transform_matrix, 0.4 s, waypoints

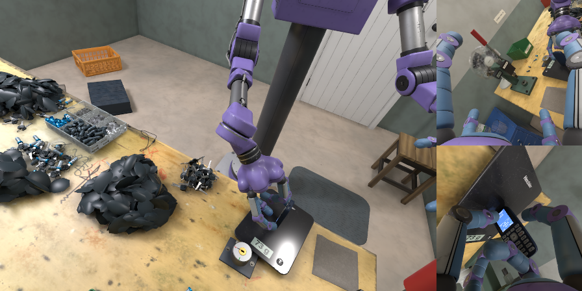R 747 -107 73, 34 62 -71, 39 59 71, 0, tips 0 -38 179, 42 1 179, 0 -26 113, -47 1 179. L 761 210 325, 45 -88 -12, -89 -45 0, 195, tips 0 110 179, 110 0 179, 0 -110 179, -110 0 179. Camera 1093 -328 616, -72 3 -69, -10 98 14
right matrix: -0.856 0.387 0.343 0.747 0.516 0.591 0.621 -0.107 0.037 0.708 -0.705 0.073; gripper: 0.000; thumb: 0.000 -0.038 0.179; index: 0.042 0.001 0.179; middle: 0.000 -0.026 0.113; ring: -0.047 0.001 0.179
left matrix: 0.049 -0.891 0.451 0.761 -0.107 -0.454 -0.885 0.210 0.993 -0.005 -0.118 0.325; gripper: 0.195; thumb: 0.000 0.110 0.179; index: 0.110 0.000 0.179; middle: 0.000 -0.110 0.179; ring: -0.110 0.000 0.179

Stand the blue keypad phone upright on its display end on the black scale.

right matrix: -0.856 0.387 0.343 0.716 0.516 0.591 0.621 -0.164 0.037 0.708 -0.705 0.126; middle: 0.000 -0.026 0.114; ring: -0.048 0.000 0.179
